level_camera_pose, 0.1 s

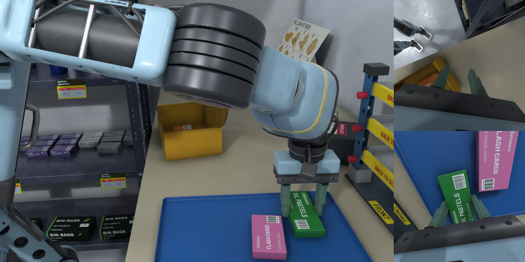R 189 432 583, 0 100 -1, -100 0 2, 54. L -107 316 1142, -15 99 7, 54 2 84, 44. Base. Camera 454, -2 40 92, 100 5 0
R547608396500600499400500502054 L473579535485599507554502584044 B500500500

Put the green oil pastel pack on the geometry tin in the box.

R547605396500600500400500502051
